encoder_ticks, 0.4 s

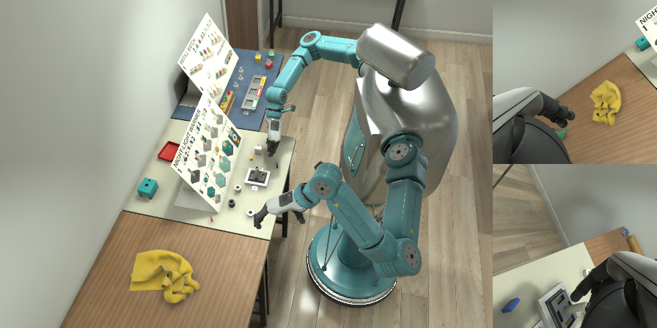R joints 65 53 -87 109 83 -38 -47, 418 -140 109, 26 3 -96, -3 100 3, 28, tips 15 17 125, 15 77 126, 6 43 74. L joints 57 74 -13 117 78 -100 30, 410 402 425, 0 0 -100, -100 0 0, 96, tips 15 12 123, 21 -106 124, 4 -106 125. Torso joints 415. Base. Camera 454 1012 1419, 4 -64 -77, -100 1 -6
2786,2655,1061,3293,2988,1611,1513,28,15,17,125,15,77,126,6,43,74,2692,2891,1895,3375,2933,912,2386,96,15,12,123,21,-106,124,4,-106,125,415,0,0,2048

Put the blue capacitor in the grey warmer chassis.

2781,2570,1065,3147,3171,1481,1459,23,15,19,124,15,73,126,6,44,75,2692,2891,1895,3375,2933,912,2386,96,15,12,123,21,-106,124,4,-106,125,415,0,0,2048
